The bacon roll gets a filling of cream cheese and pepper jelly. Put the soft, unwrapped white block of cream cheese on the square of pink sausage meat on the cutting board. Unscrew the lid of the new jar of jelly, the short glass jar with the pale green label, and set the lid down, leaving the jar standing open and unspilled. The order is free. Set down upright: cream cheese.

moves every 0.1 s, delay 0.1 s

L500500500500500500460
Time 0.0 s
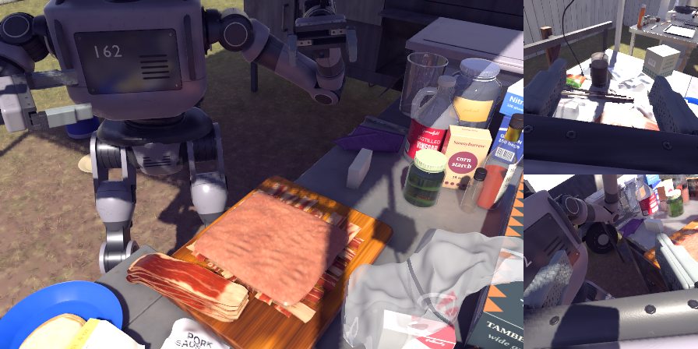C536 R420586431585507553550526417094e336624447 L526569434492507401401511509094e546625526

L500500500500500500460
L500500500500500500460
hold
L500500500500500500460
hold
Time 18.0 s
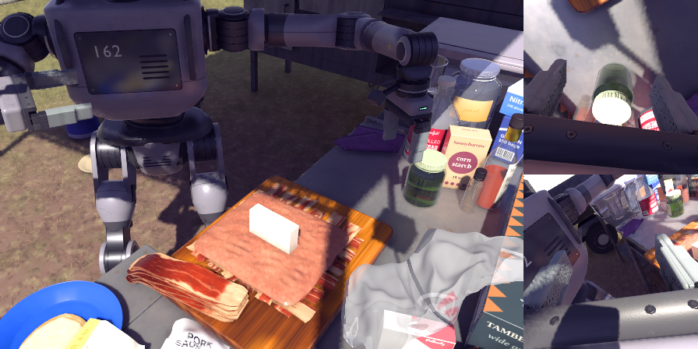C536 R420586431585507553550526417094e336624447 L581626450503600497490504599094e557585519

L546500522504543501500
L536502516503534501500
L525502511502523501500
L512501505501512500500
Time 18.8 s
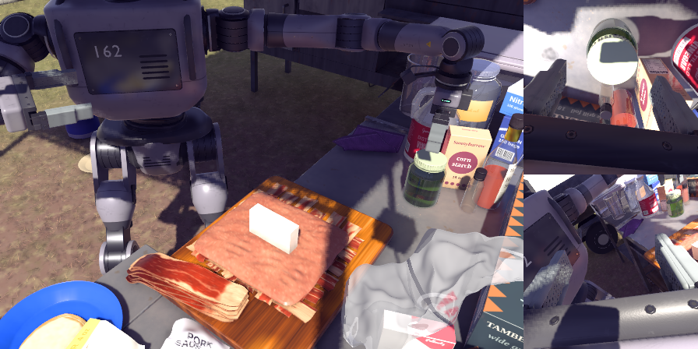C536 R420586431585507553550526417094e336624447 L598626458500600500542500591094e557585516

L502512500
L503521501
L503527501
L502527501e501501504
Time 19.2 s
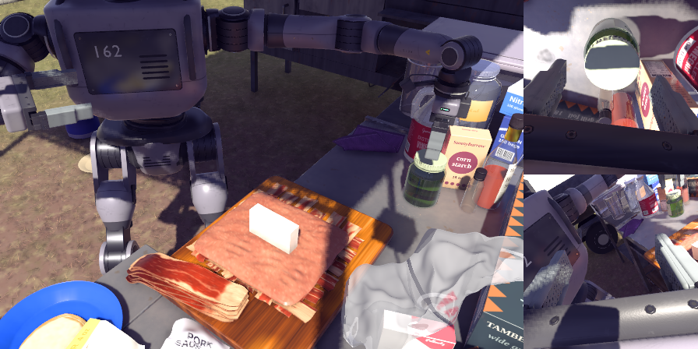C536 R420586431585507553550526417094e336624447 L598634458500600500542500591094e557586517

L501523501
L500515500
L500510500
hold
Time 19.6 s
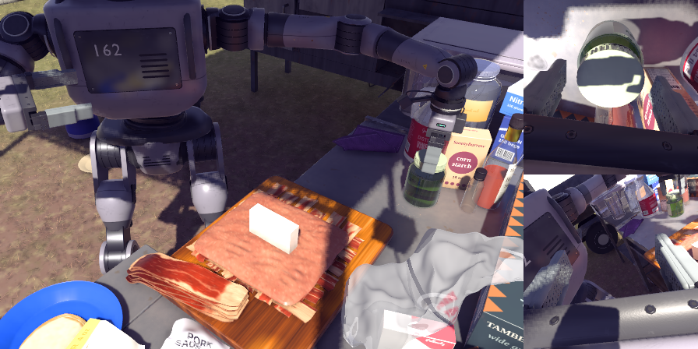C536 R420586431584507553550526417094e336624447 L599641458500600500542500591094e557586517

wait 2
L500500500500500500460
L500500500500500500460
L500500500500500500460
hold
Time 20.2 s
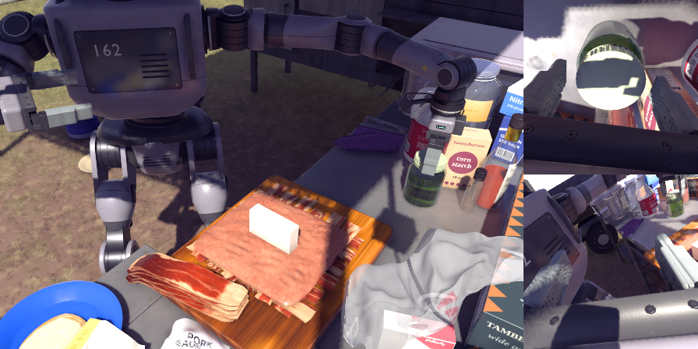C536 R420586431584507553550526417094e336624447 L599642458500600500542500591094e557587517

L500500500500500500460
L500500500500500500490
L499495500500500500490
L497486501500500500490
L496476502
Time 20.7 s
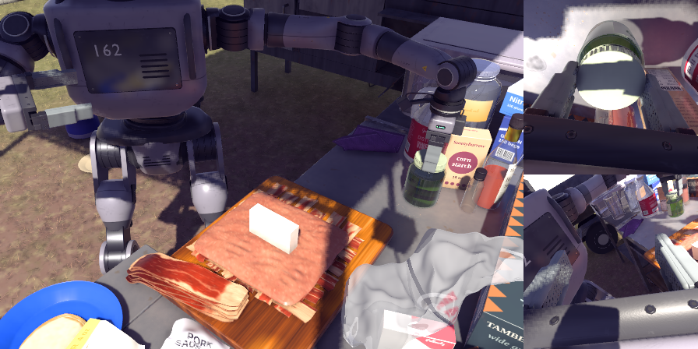C536 R420586431584507553550526417094e336624447 L599642459500600501542499591070e557587517

L495471502
L496475502
L498486501
hold
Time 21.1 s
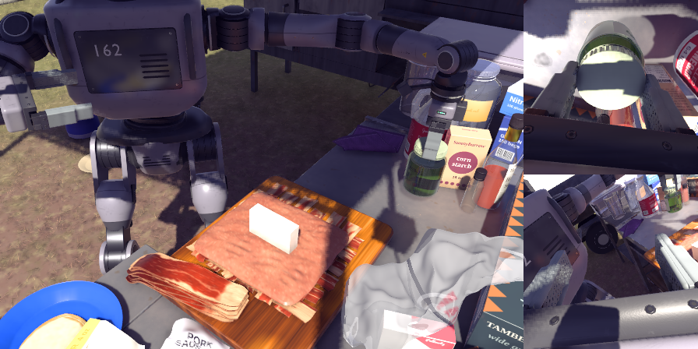C536 R420586431584507553550526417094e336624447 L597633459500600500542500591070e557585519

hold
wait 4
L499496500
hold
hold
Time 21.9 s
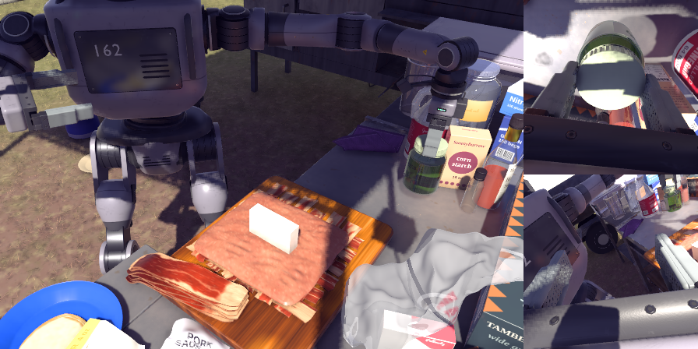C536 R420586431584507553550526417094e336624447 L597632459500600500542500591070e557585519

hold
R504505502499502500500 L493494499500503500500
R510512505498504500500 L484492498500507500500
R518523509497507500500 L470488497500514500500
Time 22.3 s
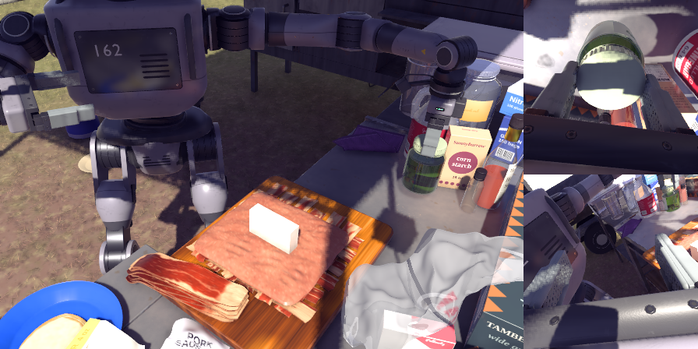C536 R422588432586508551547525416094e336625448 L594631459500600500546500589070e557585520

R526532512496510501500 L459487495500519500500
R532539514495513501500 L448489493500523501500
R535542515494514501500 L441492493500524501500
R537544516494515501500 L436494493500525501500
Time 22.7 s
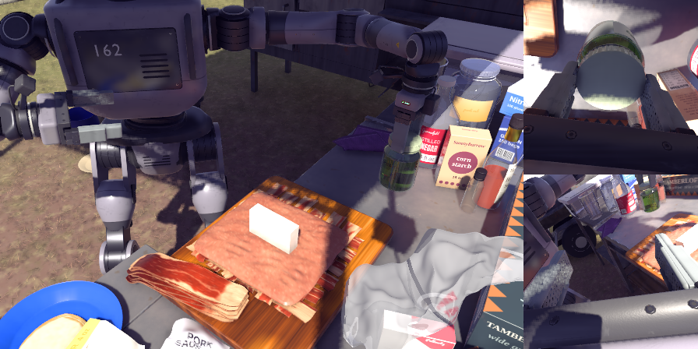C536 R435603438593512535532519407094e335634456 L574627457500600500571499570070e557584526

R537545516494515501500 L435495492500525501500
R536544516494515502500 L435497491500524501500
R536545515494515502500e511524522 L434498491500524501500
R537544514494515502500e518525524 L434498492499524500500e500500482
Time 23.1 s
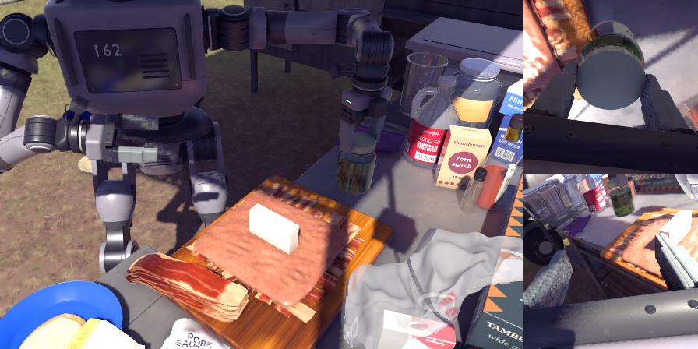C536 R449619444597516516514512402094e337641463 L551627454500600500589500546070e557584525

R537543513494514502500e524526528 L434497491500525500500
R537537509494514502500 L434496491500525501500
R535532505495512503500 L434498491500525501500
R527522501496509502500 L435498492500524501500
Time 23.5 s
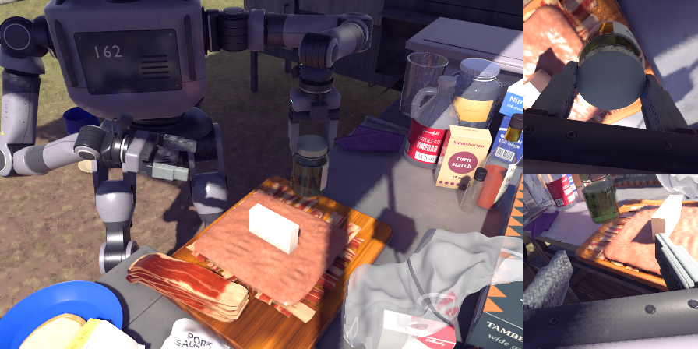C536 R466637449598519494493503400094e349653476 L520627450500600500600500507070e556585512

R518514498497506502500 L435497491500524501500e488496454
R509507498 L439497492500523501500
R503502499 L447497493499520500500
R500501500 L461498495499514500500
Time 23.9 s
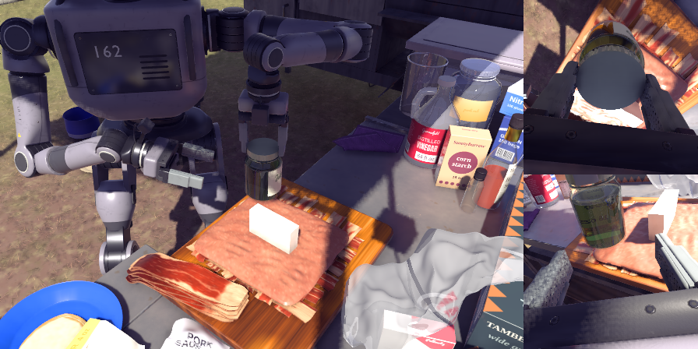C536 R471640449597521488488500401094e355655480 L496627447500600500597500475070e551584493

L474497497500509500500
L488497499
L496497499500502500500
hold
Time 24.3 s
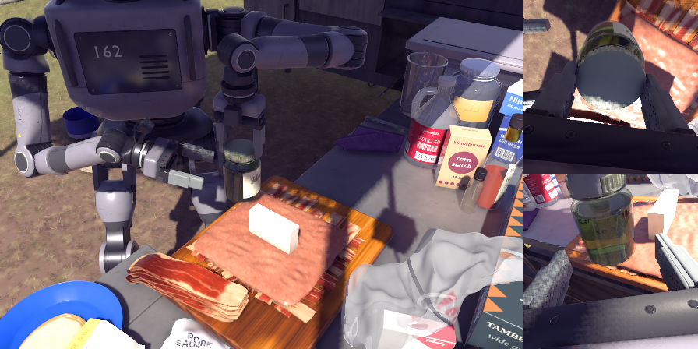C536 R471641449597521488488500401094e355655480 L489627446500600500594500466070e547584487

hold
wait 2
L501498501
hold
hold
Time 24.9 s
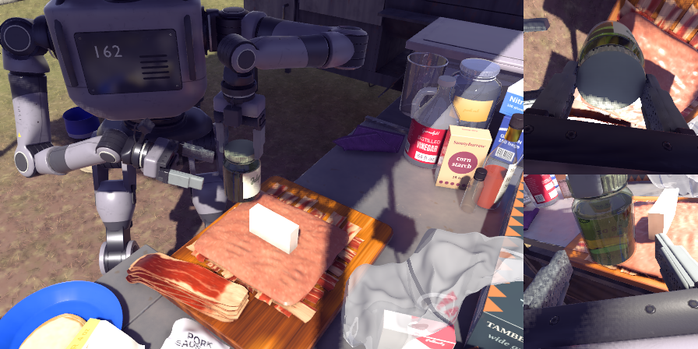C536 R471641449597521488488500401094e355655480 L489627446500600500594500466070e548584487

hold
R506502500
R513505500
R523508500
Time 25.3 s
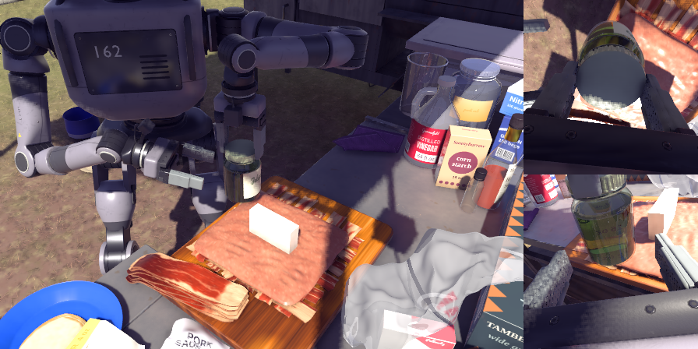C536 R472641449597521488488500401094e357655480 L489627446500600500594500466070e548584487

R530509499
R532508498
R531508498
R529507498
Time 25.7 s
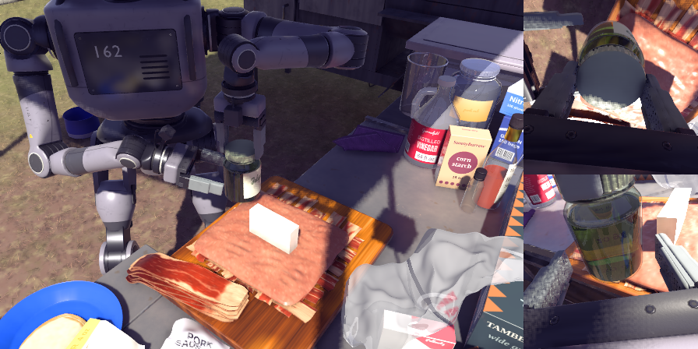C536 R483644448597521488488500401094e365654479 L489627446500600500594500466070e548584487

R526505497
R519503498e515494495
R512502499e508495494
R505501499e503497496
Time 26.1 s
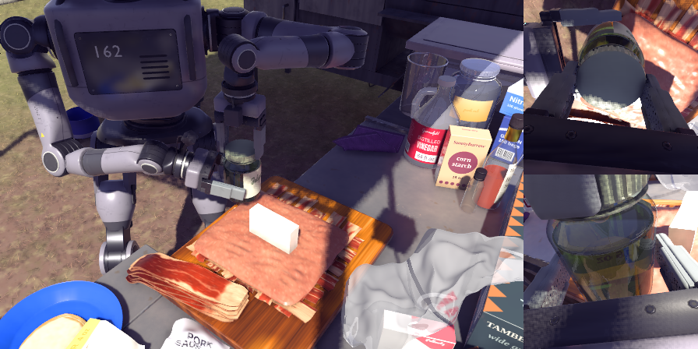C536 R494647447597521488488499401094e374652478 L489627446500600500594500466070e548584487

Re501500499
R500500500
R500500500501501500460
R500500500501501500460
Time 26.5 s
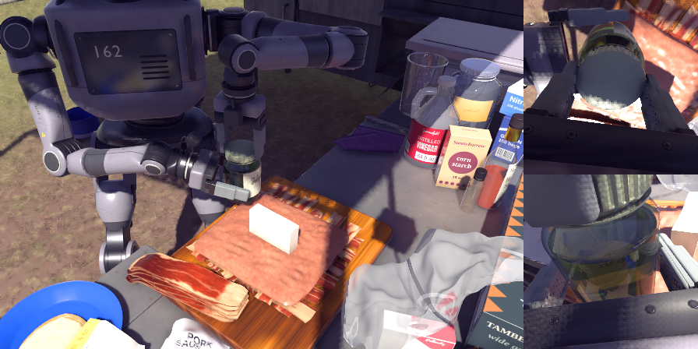C536 R495647447597521488488499401094e375651477 L489627446500600500594500466070e548584487

R500500501500500500460
R499499500499500500460
R499499500500500500490
R500499500500500500490
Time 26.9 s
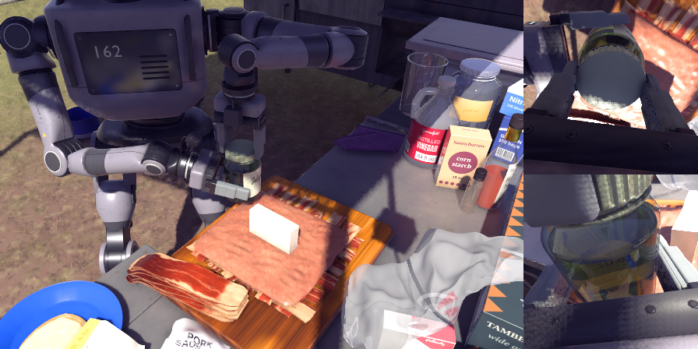C536 R495647447597521487487500401086e376652477 L489627446500600500594500466070e548584487

R500500500500500499490
hold
hold
hold
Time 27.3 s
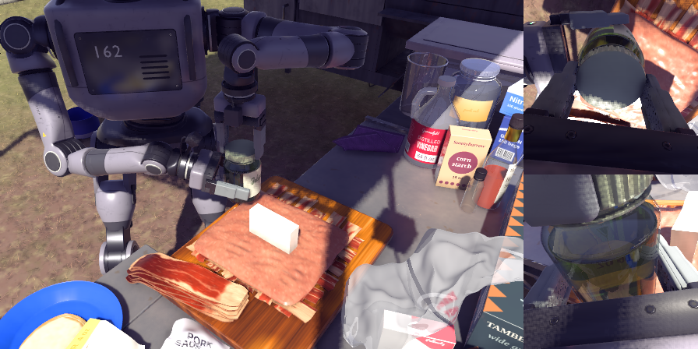C536 R495647447597521487487500401086e376652477 L489627446500600500594500466070e548584487

hold
L500497501500489500500
L500497501500476500500
L500497499500459501500
R500500498499503501460 L499497499500446501500e501496501
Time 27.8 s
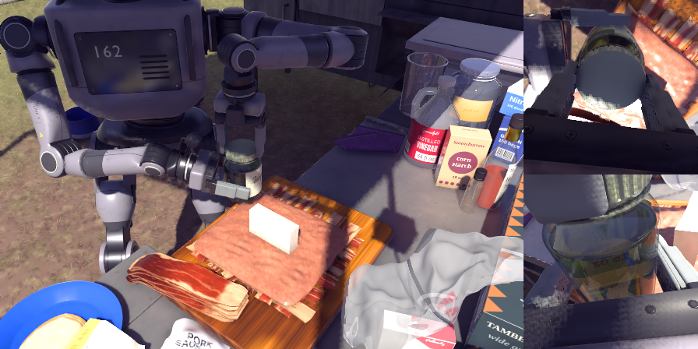C536 R495647447598520491491501400085e374651475 L490627447502600500599498483070e548584487

R502499498499504500490 L498497500500439502500
R502499498499505500490 L499497499500437501500
R502500499500505500490 L499498500500440501500
L498497500500443501500e501497501
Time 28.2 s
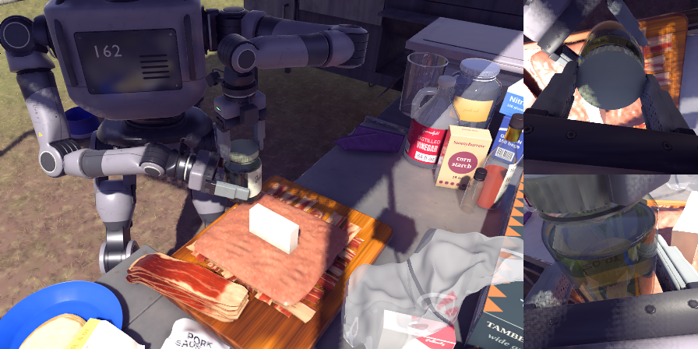C536 R495647447597521489489500401085e374650474 L490627446501600500579499561070e548583487

L498497501500445501500
L498497500499444501500
L498497500499444501500e501495502
L498497500499444501500
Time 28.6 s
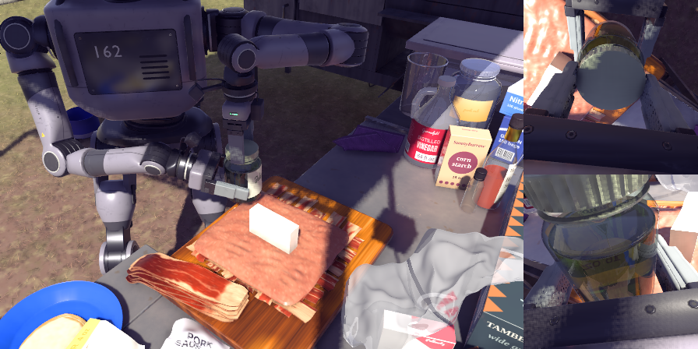C536 R495647447597520488488500401085e375652477 L490627446501600501502499600070e548582487

L498497500499444501500
L498497500499445501500
L498497500499444501500
L498497500499444501500e500495501
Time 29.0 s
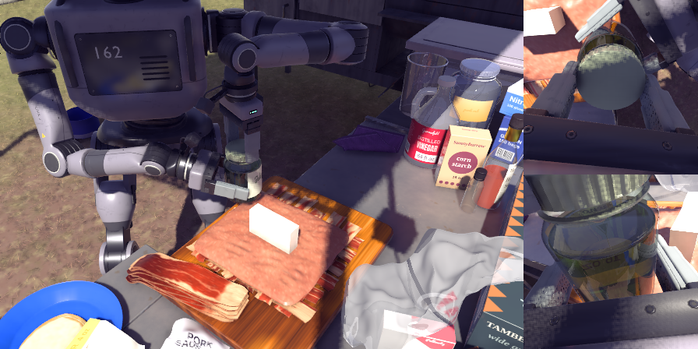C536 R495647447597520488488500401085e375652477 L490627447501600501437500578070e548581487

R501500501 L498497500499444501500
L499497500500444501500
L499498499500444501500
L499497499500444500500
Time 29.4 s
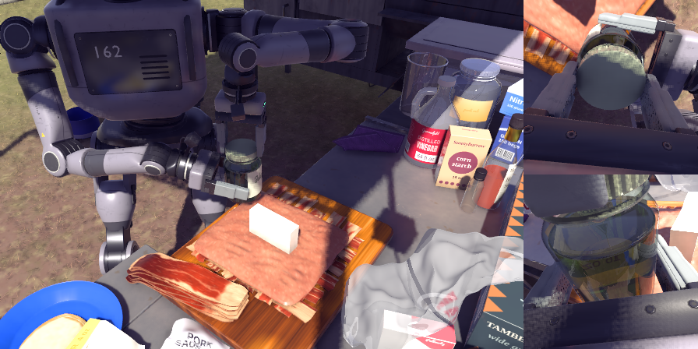C536 R495647447597520488488500401085e375652477 L489626447500600501400500509070e548580488

L498497500500444500500e500496500
L499497500500444500500
L499497500500444500500
L499497500500444500500e501496501
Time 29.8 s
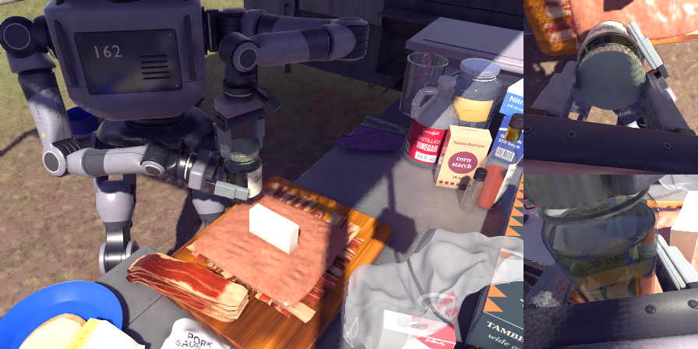C536 R495647447597520488488501401085e375652477 L489626446500600500424500435070e548579488

L499497500500444500500
L499496500500446500500
L499493500500453500500
L499488500500463501500e499491501
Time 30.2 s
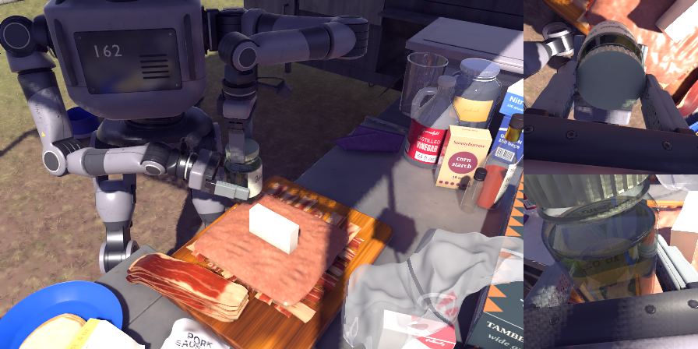C536 R495649447597522488488500401085e375651477 L489625446500600500499500400070e548578488

L499487501501479501500
L500487501500492500500
L500491500
hold
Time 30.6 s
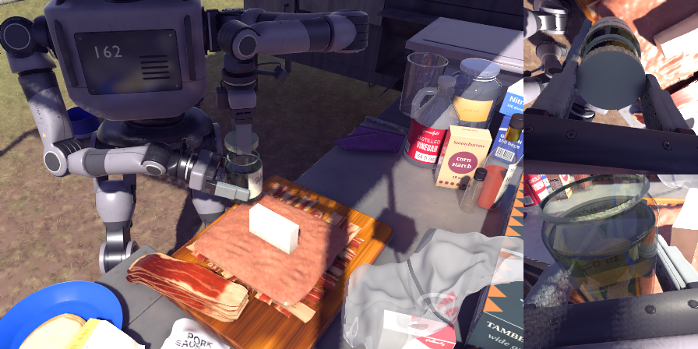C536 R495648447597521488487500401085e376652477 L489620446500600499518500402070e547575488

L500500501501500500500
hold
hold
L507500503500504500500
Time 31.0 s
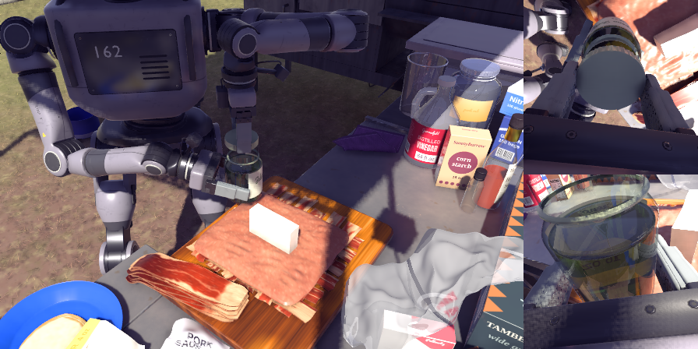C536 R495648447597521488487500401085e376652477 L489620447500600500518500402070e547575488

L516499507500508500500
L529499514500515500500
L541500519500521500500
L549505522500526499500
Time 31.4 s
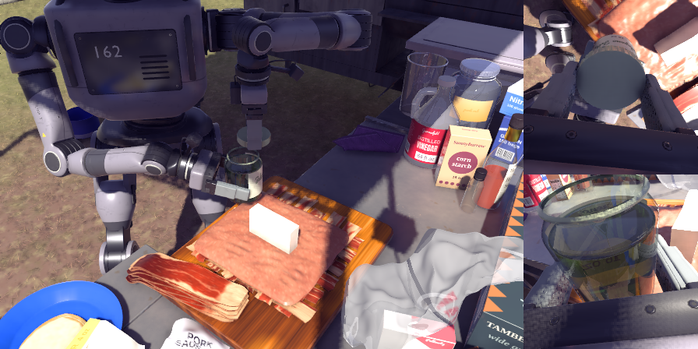C536 R495648447597521488487500401085e376652477 L500620451499600500498500400070e553578500

L551511524500529499500
L549522523500531499500
L547531522500531499500
L545538521500531499500
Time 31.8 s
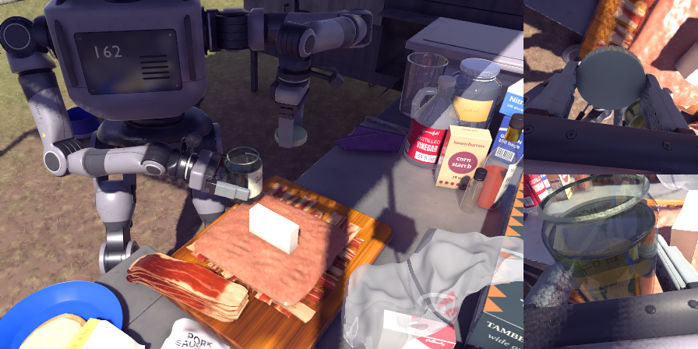C536 R495648447597521488487500401085e375652477 L518627460499600500462500408070e557582517

L544540520500531499500
L543542520500530499500
L541542519500529500500
L536542517500524500500
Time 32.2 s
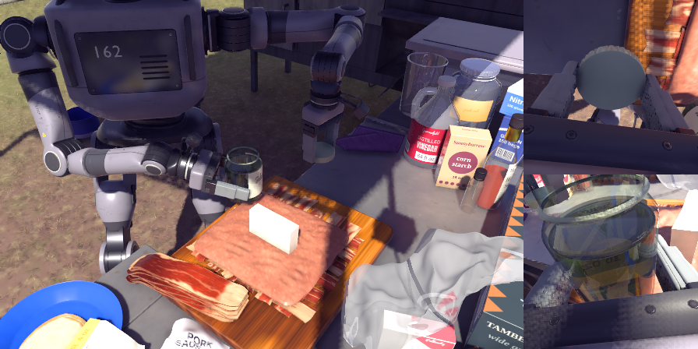C536 R495648447597521488487500401085e376652477 L537644468500600501427500432070e556586536

L529541514500518499500
Re500500501 L520540510500511499500e499503505
L513537506
L507529503499501500500
